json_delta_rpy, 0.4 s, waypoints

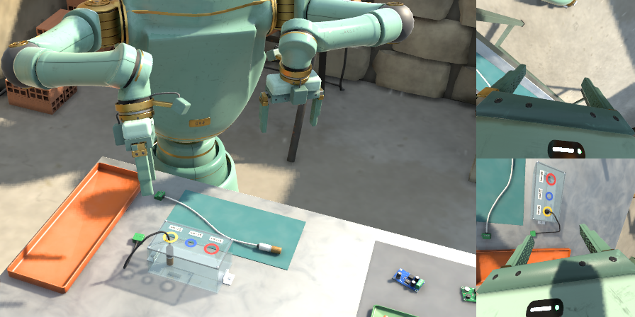R 659 -226 184, 43 6 -90, 89 -21 41, 90. L 458 129 126, 0 0 -100, 0 100 0, 110. Camera 1589 -374 965, -75 26 -61, 29 96 5

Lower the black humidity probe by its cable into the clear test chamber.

{"done": true}
